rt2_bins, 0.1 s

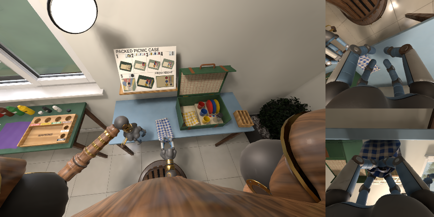R 383 -76 74, 99 -2 -16, 13 71 69, 5, tips 0 -14 173, 10 -5 172, -1 11 172, -9 0 171. L 402 146 147, -1 -18 -98, -25 95 -17, 40, tips 0 30 179, 29 0 179, 0 -29 179, -29 0 179. Base. Camera 101 -8 1006, 54 -7 -84, -13 -99 0

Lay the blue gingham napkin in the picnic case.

0 132 128 135 128 129 128 255 128 128 128 128 128 128 128 128 128 128 128 128 128 128 128 128 128 128 203 128 128 128 128 128 128 128 128 128 128 128 128 128 128 128
